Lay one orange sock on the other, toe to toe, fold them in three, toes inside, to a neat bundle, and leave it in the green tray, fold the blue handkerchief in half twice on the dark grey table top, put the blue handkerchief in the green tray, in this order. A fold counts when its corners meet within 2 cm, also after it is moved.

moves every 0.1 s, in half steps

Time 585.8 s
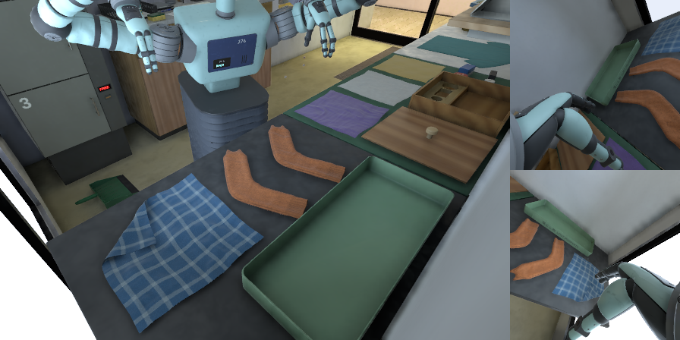C540 R438557419500600500544500410081t513490603i518589604m503590605e363544461 L542564460500600500456500590080t513510603i518411604m503410605e591538524

R500496503 L500498503
R499490506 L498490504e494476512
R499476506e502486496 L499476506e488446530
R499470506497500500500e502478496 L499468506497500500500e486436534
R500480503e504488489 L500480503e489452521
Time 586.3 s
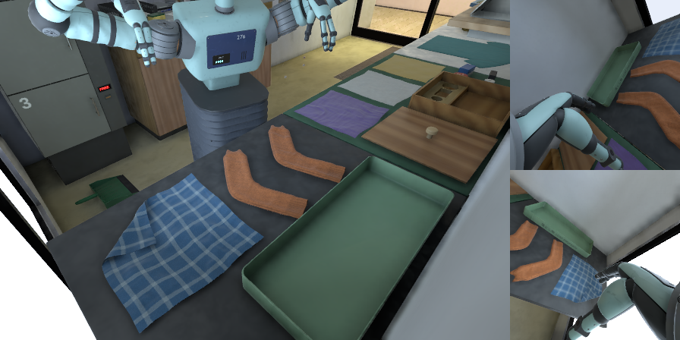C540 R438552419500600499544499410081t513490603i518589604m503590605e363541462 L542559460500600499456501590080t513510603i518411604m503410605e588528530

R502496499500500500500 L503496500500500500500e493478508
R503504498503500500500
hold
hold
hold
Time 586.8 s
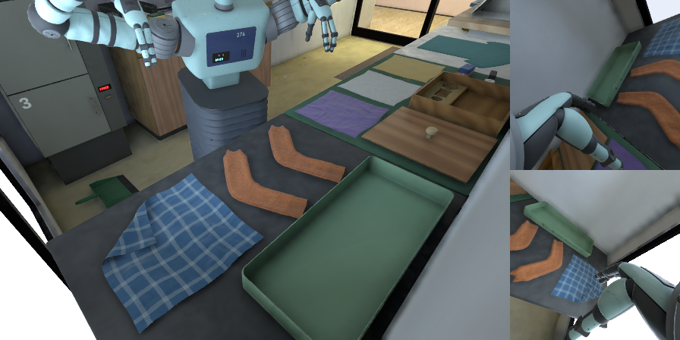C540 R438553418500600500544500410081t513490603i518589604m503590605e364542460 L543560460500600500456500590080t513510603i518411604m503410605e587525531

B501498499
R498496504 B507492493
B516482484
B525472475
B532464468
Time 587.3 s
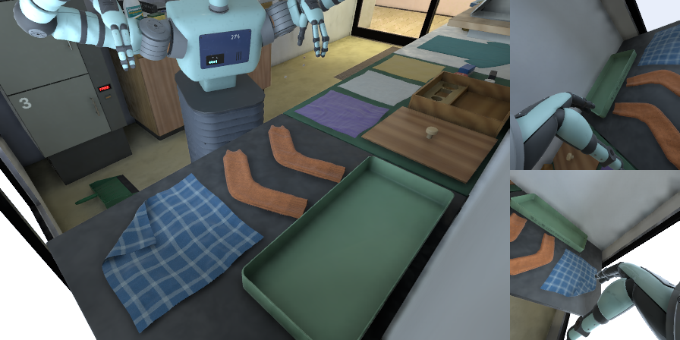C540 R426552409500600500539500408081t513490603i518589604m503590605e356542455 L533560445500600499461500592080t513510603i518411604m503410605e582525516

B537458463
B539455461
L496494508500500500500 B539455461
B535459464
B530464468
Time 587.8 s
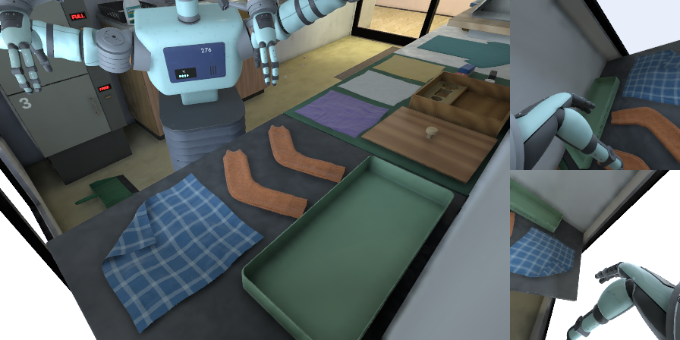C540 R391553386500600501525500403081t513490603i518589604m503590605e330541443 L502560406500600501475500597080t513510603i518411604m503410605e563525471

B524472475
L506494508 B516483484
B507493494
hold
hold
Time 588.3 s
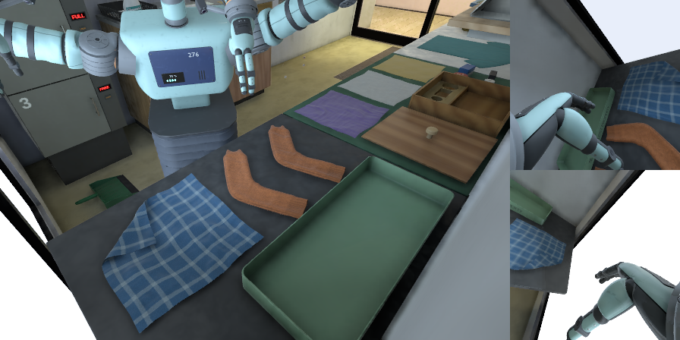C540 R382553382500600500522500402081t513490603i518589604m503590605e320541440 L493560397500600500478500598080t513510603i518411604m503410605e554525456

hold
hold
hold
hold
hold
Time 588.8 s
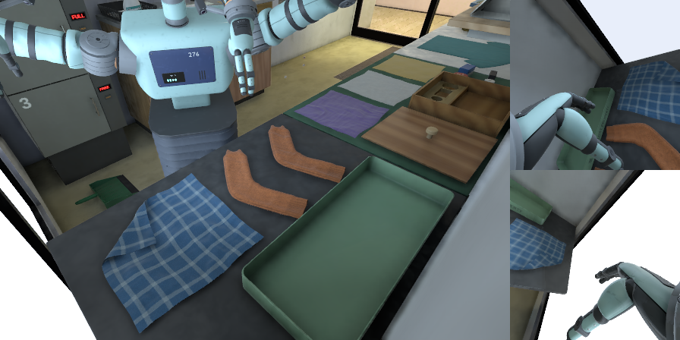C540 R382553382500600500522500402081t513490603i518589604m503590605e320542440 L493560397500600500478500598080t513510603i518411604m503410605e554525456

hold
hold
R523506507500494500500t500502501i500498501m500497500 L512508503500504500500t500498501i500502501m500503500
R553516512502488499500t500508501i500492501m500492500 L525520503500510500500t500492501i500508501m500508500
R579524516502482499500t500511501i500489501m500488500 L541530503500514500500t500489501i500511501m500512500
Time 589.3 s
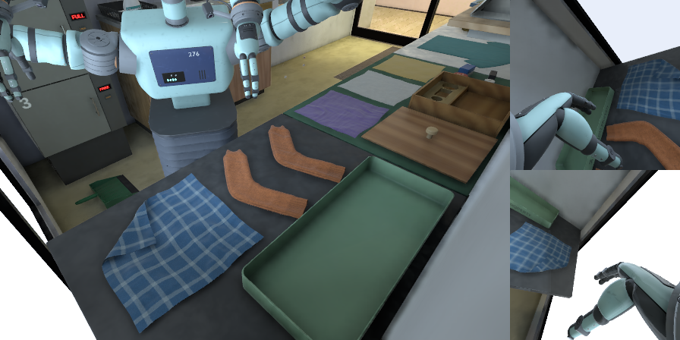C540 R389556384501600501528501404076t513495604i518583606m503584605e321544435 L497563398500600500483500599076t513505604i518417606m503416605e557528458

R597528523500478497500t500512500i500488500m500488500 L551536503500516500500t500488500i500512500m500512500
R602530526502476496500t500512500i500489500m500488500 L553536506498518501500t500488500i500511500m500512500
R602530529503476498500t500512500i500489500m500488500 L549536507498518501500t500488500i500511500m500512500
R599530531502476496500t500514500i500488500m500488500 L548536506500518500500t500486500i500512500m500512500
R597532533502474496500t500502500i500499500m500498500e567526429 L548536506500516500500t500498500i500501500m500502500
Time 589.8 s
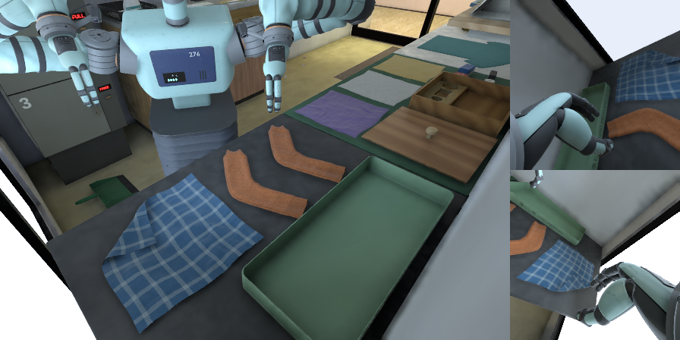C540 R417565391502600503549501413040t513513605i518565606m503566605e334550414 L511574398500600500500500600039t513487605i518435606m504434605e567538469

R597532535502474496500t500510499i500495499m500498499e577534429 L545534505500516500500t500490499i500505499m500502499
R597532535502474496500t500501500i500497500m500497500 L545532505500516500500t500499500i500503500m500503500
R595534540503472495500t500503500i500495500m500495500 L544532504500516500500t500497500i500505500m500505500
R593532544503472495500t500501500i500497500m500496500 L541532503499514498500t500499500i500503500m500504500
R590532546502472496500t501512498i500493499m500497499e590536459 L539530505499514498500t501488498i500507499m500503499
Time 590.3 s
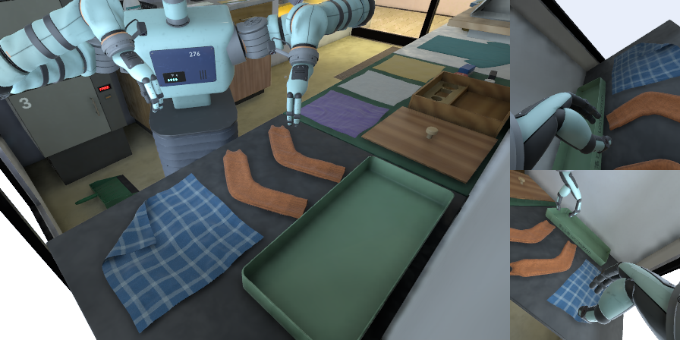C540 R444575401504600506569502428032t513517604i518561605m504562605e357557397 L523584399500600499515501599031t513483604i518439605m504438605e572543481

R590534549502472496500t500501500i500499500m500498500e592544465 L538528506500514500500t500499500i500501500m500502500
R589534552503472495500t500507499i500494499m500497500e594548474 L537528504498514501500t500493499i500506499m500503500
R588532553503472495500t499496501i500502501m500500501e593550482 L534526504498514501500t499504501i500498501m500500501
R585534555502470496500i500502500e592554491 L534524504500512500500
R583534557502470496500m500501500e590556498 L531522504500512500500
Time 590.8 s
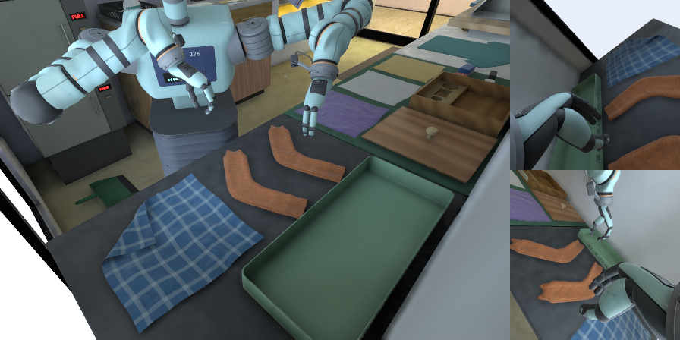C540 R469585416504599509587501450028t512520604i518559605m504560605e383568391 L533592400499600499528501596027t513480604i518440606m504440605e573545488

R582534558503470495500e587556507 L528522503500512500500
R580534562503470495500e585558514 L528522503499510498500
R578532563503470495500e583558521 L527520502499510498500
R578532563503470495500e579556529 L525520503500510500500
R578534563503470495500e576550534 L525518503500510500500
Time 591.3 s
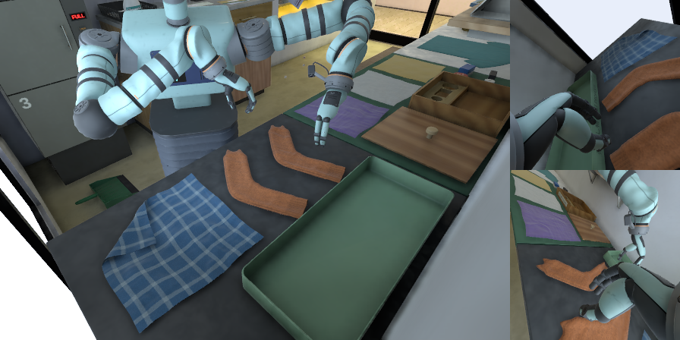C540 R491595434503599514597500477029t512519605i518560605m504561605e408581396 L541599400499600499537501593029t512481605i518440606m504439606e573546491

R577534564503470495500e565522530 L525518506500510500500
R577534564503470495500e558498525 L525520503500510500500
R577534562502470493500e562508533 L525522503499510498500
R572544555502474493500 L525532506499510498500
R564552549502478496500 L523542507500508500500
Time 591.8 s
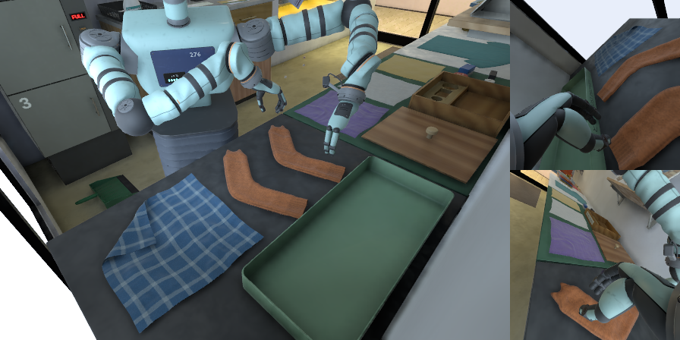C540 R511605450502599517600497502029t512519605i518560605m504561605e426585405 L548606401499600498546502589029t512481605i518440606m504439606e574547492

R545554534502486496500e528524529 L518546506
R522550515e507514512 L511546507
R507530502 L502528506
R500508500
R497498500500500500500
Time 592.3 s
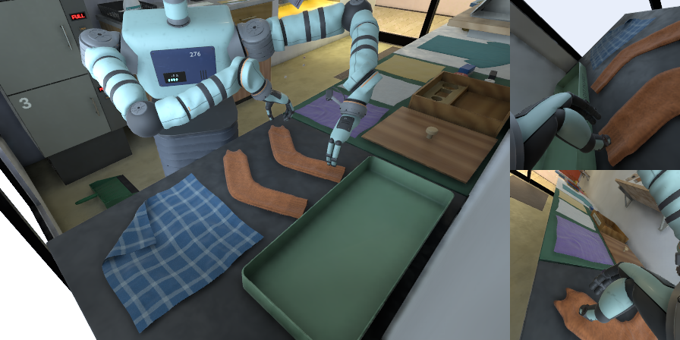C540 R517615455503598518600496508029t512519605i518560605m504561605e430589410 L551616402499600499547502588029t512481605i518440606m504439606e574549491

hold
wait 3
L496494501
R496494501 L496492501
hold
hold
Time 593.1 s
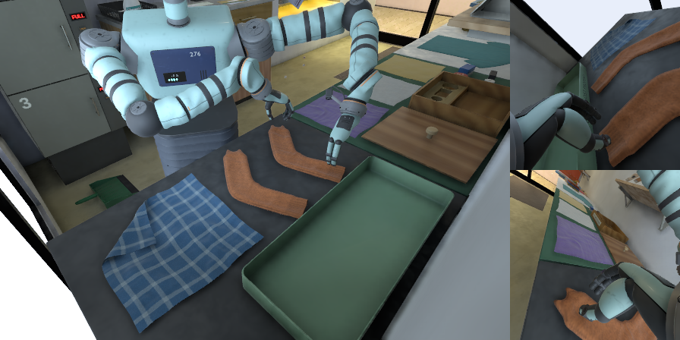C540 R517615455503598518600496508029t512519605i518560605m504561605e430589410 L551615402499600499547502588029t512481605i518440606m504439606e574549491

R498512501 L495512507500502500500
R498528501 L495528509
R498536501 L495534509
R498536501e493512501 L495534507
R497532502e495502497 L497532505
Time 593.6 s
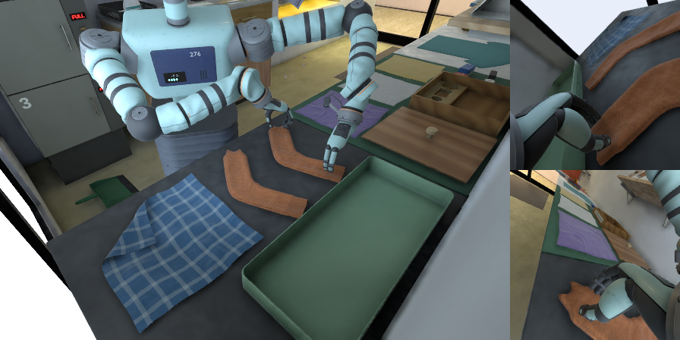C540 R517623455502598518600496508029t512519605i518560605m504561605e429593410 L550623403499600499548502588029t512481605i518440606m504439606e574551490

R498524501e498500497 L495524504
R498512501e499500498 L497512502
hold
hold
hold
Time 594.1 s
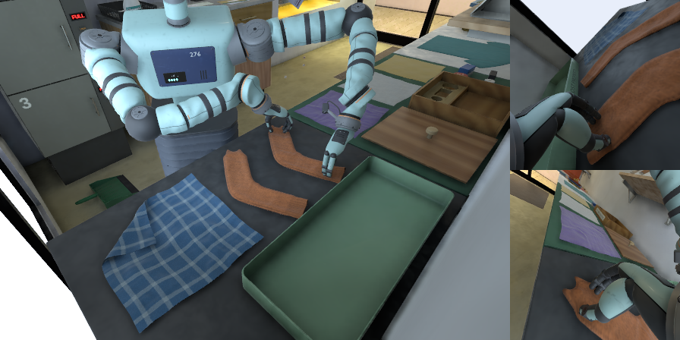C540 R517626455503598518600496508029t512519605i518560605m504561605e428592410 L550626404499600499548502588029t512481605i518440606m504439606e575552489

R497500500 L496500501
R497504500 L497504500
R498502501
Rt500499500
L498500501
Rt500498500 Lt501501500i500499499
hold
R498502501
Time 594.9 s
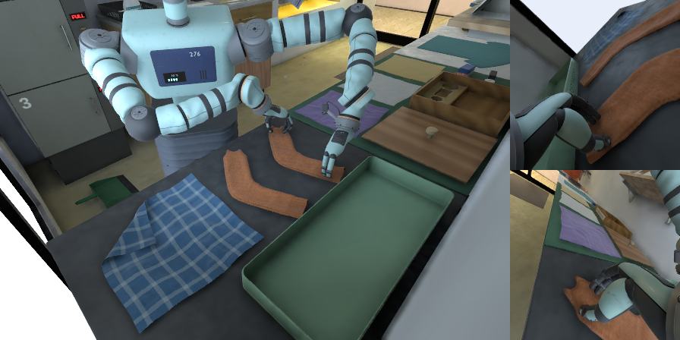C540 R517627454502598518600496508029t513518604i518560605m504560605e428593410 L550627404499600499548502588029t512482604i518439605m504439605e575553489

hold
Rm500501501
Rt501498500
hold
Lt501501500
hold
Rt500499501 Lm500500499
L498502501
hold
Rm499502501 Lt501501500
Lt501497500i500501500
Rt500498500 Lt501491499i500505500m500502500
Rt500502500i500498500m500497500 Lt501486497i500508499m500504500
Rt500505500i500496500m500495500 Lt501487497
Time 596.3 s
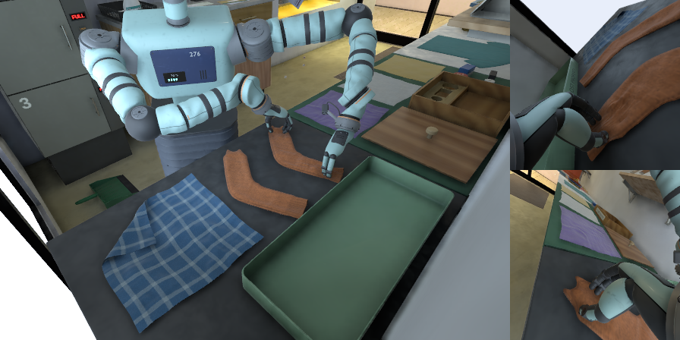C540 R517627455503598518600496508028t513519605i518559605m503559605e428593410 L550627404499600499548501588016t513473603i518445604m504442604e575553489

Rm500495500 Li500506499m500504500
Rt500505500i500496500m500495500 Lm500504499
Rt500505500i500496500m500495500 Lt500498500m500503500
Rt500505500i500496500m500495500 Li500502499m500502500
Rt500505500i500496500m500495500 Lt500498500m500502500
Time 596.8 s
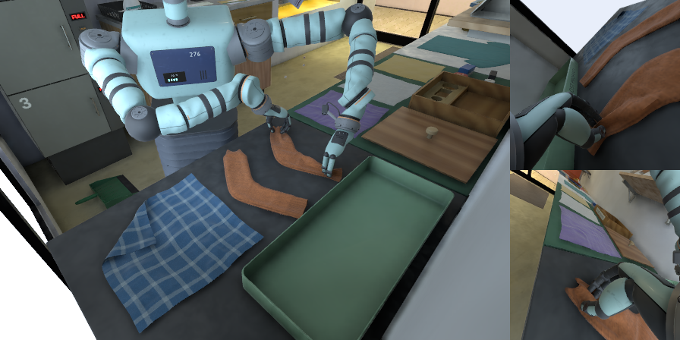C540 R517627454503598518600496508014t513525605i518553605m503551605e428593410 L550628404499600499548502588006t514467601i518449603m504447604e575553489

Rt499505499i500496500m500495500 Li500502500
Rt499505499i500496500m500496500
Rt499505500i500496500m500496500 Lt500499500i500502500m500501500
Ri500496500m500496500 Lt500498500
Rt500504500i500496500
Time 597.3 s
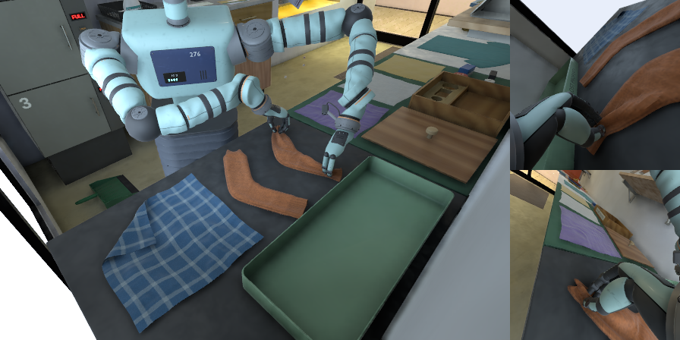C540 R517627454503598518600496508002t513531605i518547605m503545604e428593410 L550628404499600499548502588003t514466602i518451604m504448604e575553489

Rt500505500i500495500m500496501 Li500502500m500501501
Rt500506500i500495500m500496501
Ri500494499m500496500 Lt500498499m500502500
Rt500502499i500493498m500501500 Li500503500m500502500
Rt500507498i500496499m500498499 Lt500497499i500503499
Rt500512497i499494498m501496499
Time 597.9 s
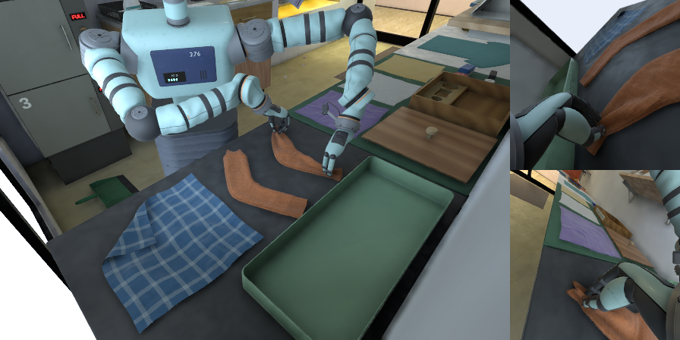C540 R517627455503598518600496508000t513531606i519544606m503543605e428593410 L550627404499600499548502588002t514466602i518452604m504450604e575553489

Rt501516495i498492497m501495498 Lm500501500
Rt501517494i498491496
Rm500495498
Lm500501500
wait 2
R493482498 L493478498
R487460493 L488454494
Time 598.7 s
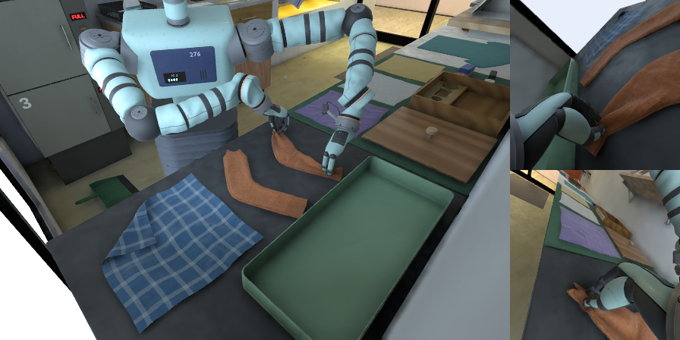C540 R517626454503598517600496508000t513532606i517544606m503543606e428592409 L550626403499600499548502588002t514466602i518451604m504451604e575552489

R481442489 L483438491t500496499i499503499
R476432486 L476430486
R471428482 L469428481
R467430478 L466430476
R462432474 L462432474i500504499
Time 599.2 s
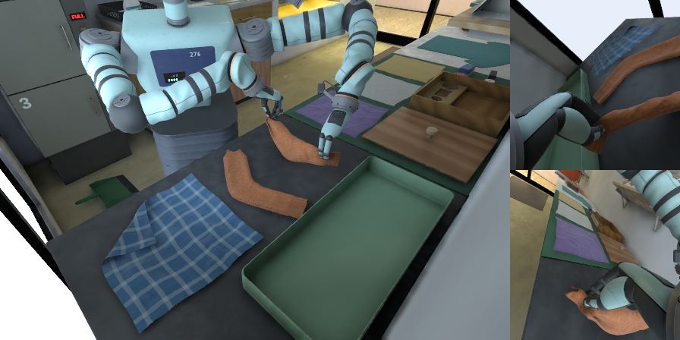C540 R511608449503598517600496508000t513532606i517544606m503543606e424581403 L544608398499600499548502588001t514465602i517451604m504451604e574549488

R460434473 L460434473
R463442476 L462442474
R469452481 L468452479m500502500e494490469
R483472491 L483472491e495492481
R493490498 L493488498
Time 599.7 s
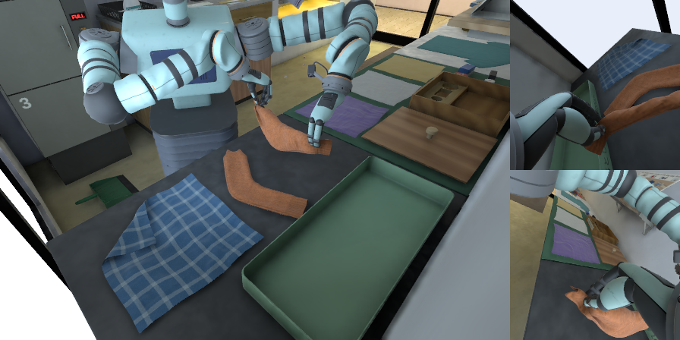C540 R502595443503598518600496508000t513532606i517544606m503543606e416572398 L535595392499600499548501588001t514466602i517451604m504452605e573547482

Li500504499m500501499
Lt500495499
R498498501
hold
Li500505498m500502499
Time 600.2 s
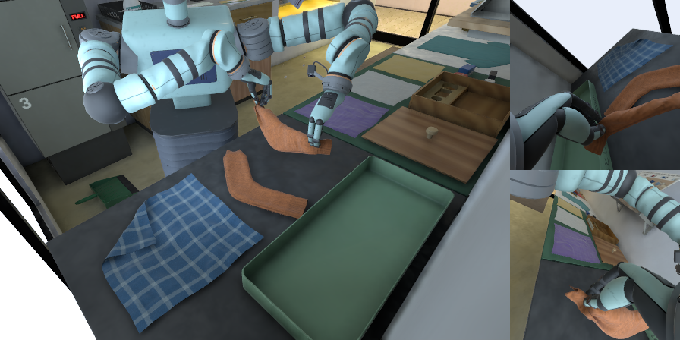C540 R503595443503598518600496508000t513532606i517544606m503543606e416572397 L535595392499600499548502588001t514465603i518451605m504451604e573547481

hold
Lt500495498
L497498502m500502500
hold
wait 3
R480498485500498500500 L483498485500498500500
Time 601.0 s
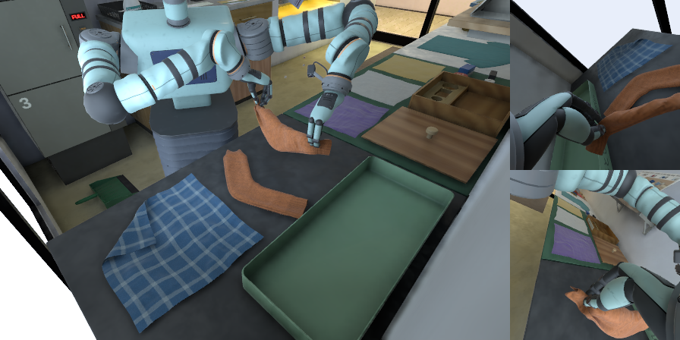C540 R502595443502598518600496509000t513532606i517544606m503542606e416572397 L535595392499600499548502588001t514465603i518452604m504452605e573547481

R460498465 L465498469
R443498448500496500500 L450498453500496500500
R432500437500496500500e422524482 L440498443499494498500
R428500435500496500500 L436498441499496498500
R428500435500494500500 L436498441500496500500
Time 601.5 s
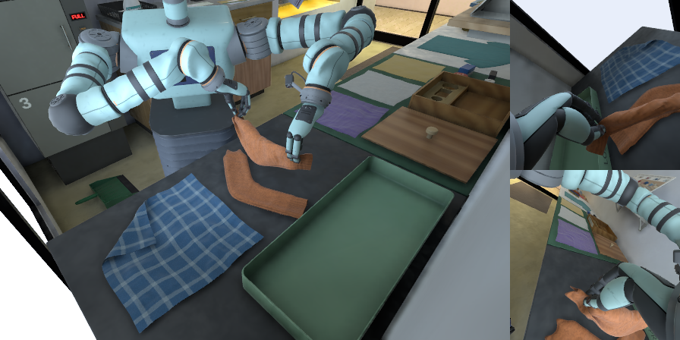C540 R486595426503598518599495512000t513532606i517544606m503542606e398576393 L521596377499600499544501590001t514466603i518452604m504452605e569550464

R429500433500494500500 L437498440500494500500
R429500433498494501500 L437498440497494500500
R429500436 L438502442497496500500
R434506440501496502500 L442506446497496500500
R459524461501496502500e462530510 L463522466
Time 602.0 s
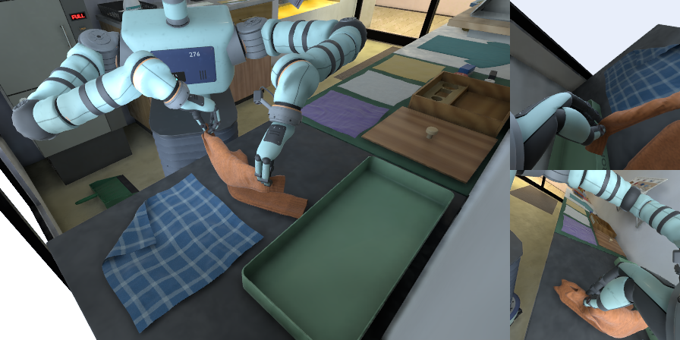C540 R468598409502598518599495516000t513533606i517544606m503542606e377579393 L505598361500600499540501591001t514466603i518452604m504452605e558552445

R486542486e489540509 L490540487498498501500
R513544510498498501500 L517544512500498500500
R534540527 L532540528
R539536533 L539536533
R539534533 L539534533
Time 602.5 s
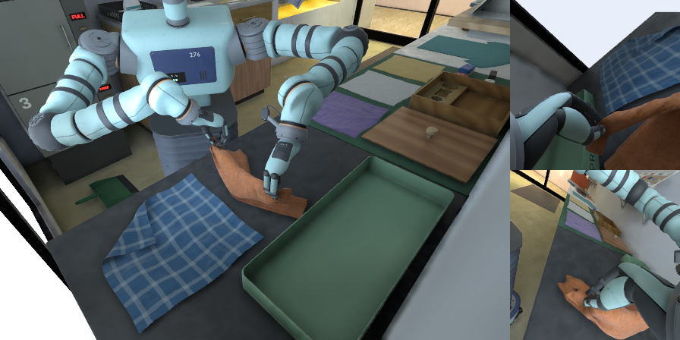C540 R474610413501598518598496518000t513533606i517544606m503542606e380588394 L511610365499600499539501592001t514466603i518452604m504452605e561557447

R534536530 L534534530
R528538526 L528538526
R523538523 L525540521e512510518
R521538519 L521540519
R518538516 L518536516
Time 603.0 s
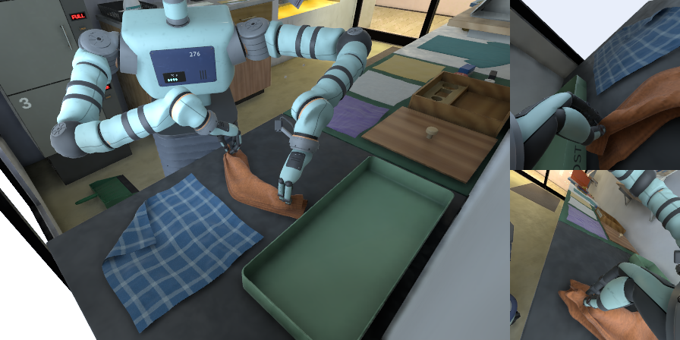C540 R481621419501598518598496518000t513533606i517544606m503542606e388595397 L519621371499600499539501592001t514466603i518452604m504452605e566560454

R513534513 L513534513
R506518508 L506518508
hold
R497498502 L497496502
hold
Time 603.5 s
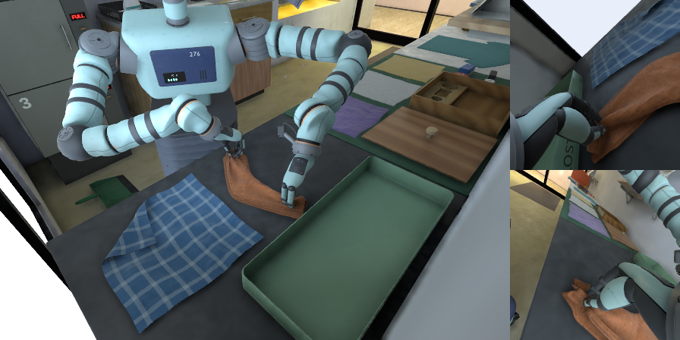C540 R483625420501598518598496518000t513533606i517544606m503542606e389599399 L520625373499600499540501592001t514466603i518452604m504452605e567562456

hold
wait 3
R498494501t501513495i501493497m501497498 Lt500497499i500502500m500499500
R498492501t500500499i501504500m500508500 L498494501t499510501i500492501m500489501
Rt500486500i501516501m500520501 L498492501t499524502i500480501m500482501
R498490501t500480499i500518500m500522500 L498488501t499528502i500477501m500481501
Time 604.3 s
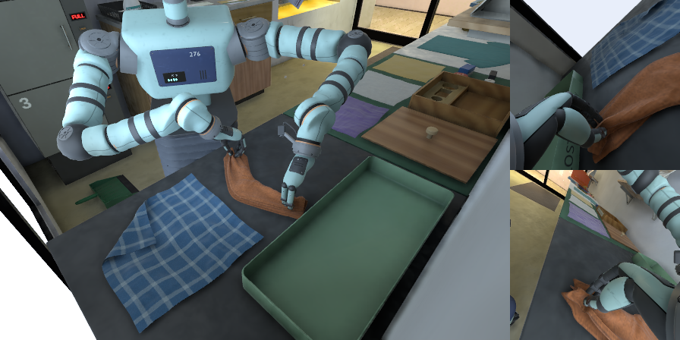C540 R483624420501598518598496518006t513531605i518549606m503550606e389598398 L520625372499600499540501592018t513474604i518444605m503443606e567562456

R500472503t500481499i500517499e506492495 L498470504i500483500m500484500
R497452502t500490499i500509499 L499452508500498500500
R484440490497502500500 L488442520500490500500
R466436473493502501500 L472440535500480500500
R447448455488502502500 L454456549502472499500
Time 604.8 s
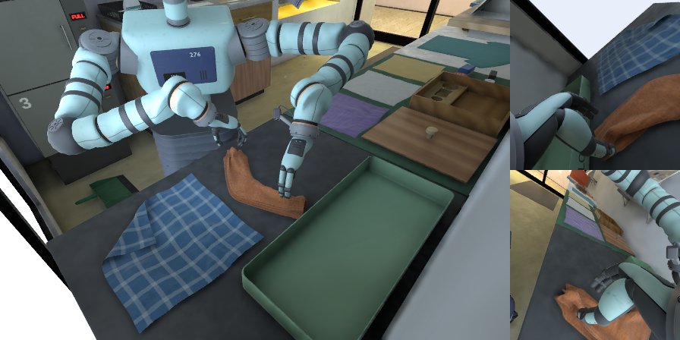C540 R480612417501599515599496517040t513513604i518565605m503566606e387590395 L518613377499600499532501595055t512495605i518427605m503427606e568556459

R432466444486502501500 L444476555502466499500
R429476436486502501500 L439486556503464500500
R433480431488502502500 L440488553501462502500
R437482427491504502500e445490508 L443494550500464500500
R442482424491508502500e453492509 L445500546500466500500
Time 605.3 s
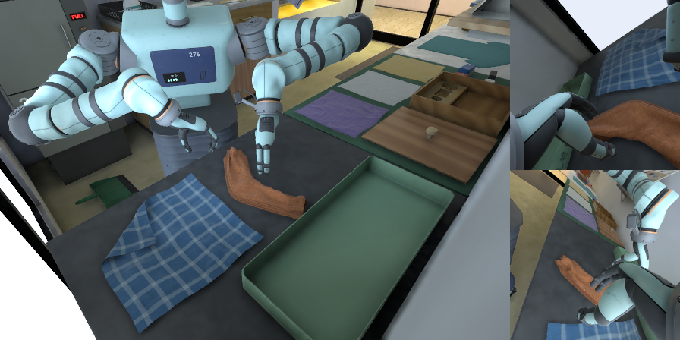C540 R462606398501600504599499514040t513513604i518566605m503566606e370584395 L503609391500600499499501600055t512495605i518427605m503427606e565552455

R449484420493510501500 L447506542501466502500
R456486415496510501500 L449510538500468500500
R459488413497512502500 L452514533500472500500
R464490416498512501500 L455516530500474500500
R471492431498510501500 L464514526500478500500
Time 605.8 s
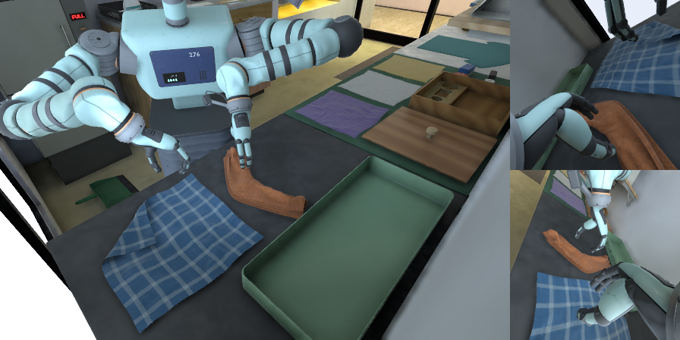C540 R450603374500600501600500505040t513513604i518566605m503566606e362581396 L489613401500600499471501596055t513495605i518427605m503427606e553550440

R479492451497508500500 L474508518500484500500
R490494475 L486502511500490500500
R498496494500502500500
hold
hold
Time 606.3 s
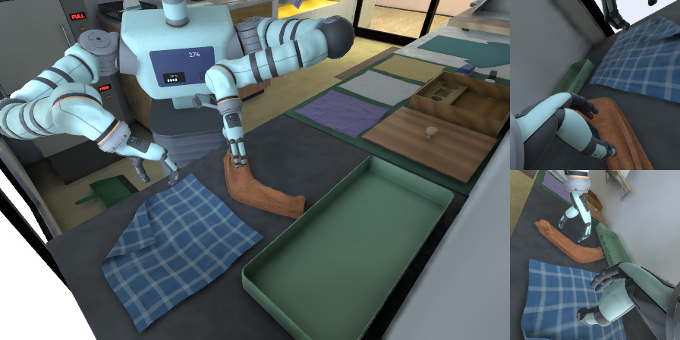C540 R447602367500600501600500501040t513513604i518566605m503566606e362580396 L486615403501600499463502593055t513495605i518427605m503427606e547549435

L500498503
hold
hold
R502496503
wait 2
R500498503
hold
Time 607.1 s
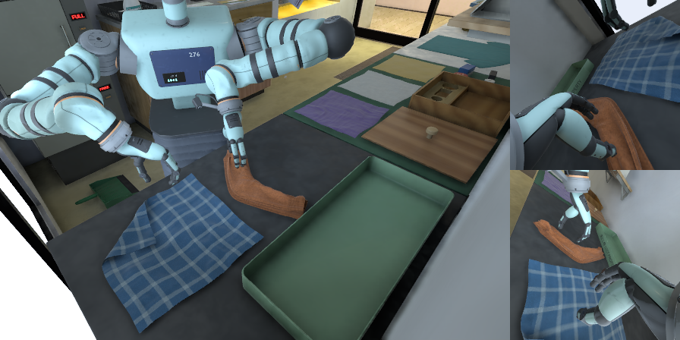C540 R447602367500600500600500501040t513513604i518566605m503566606e362580396 L486615403501600499463501593055t513495605i518427605m503427606e547549435

L500506503
L500522503
L498534501
L500540500
L501538502
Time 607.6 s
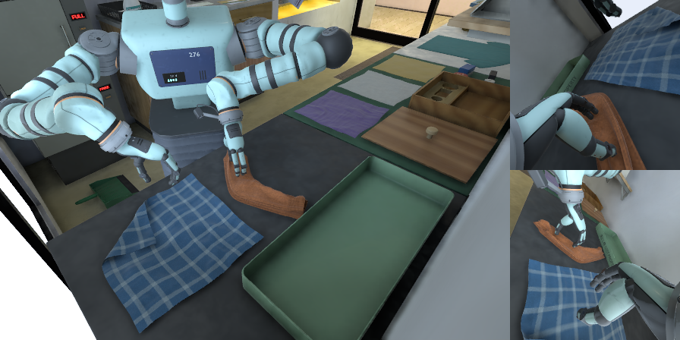C540 R447602367500600500600500501040t513513604i518566605m503566606e362580396 L486623403501600499463501593055t513495605i518427605m503427606e547555433

L500532503
L500520503
L500506503m500501500
Lt501496500i500503500m500502500
Lt501491500i500506500m500504500
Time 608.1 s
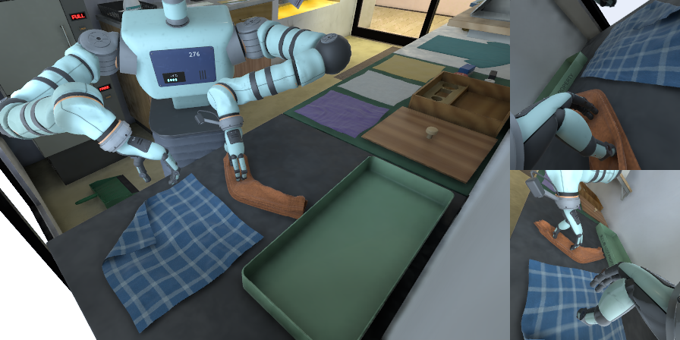C540 R447602367500600500600500501040t513513604i518566605m503566606e362580396 L486627403501600499463501593054t512494605i518428605m503428605e547558433

Lt501489500i500508500
Lt501491500m500504500
Lm500504500
Li500503500m500504500
Lt501491498i500506499m500505499
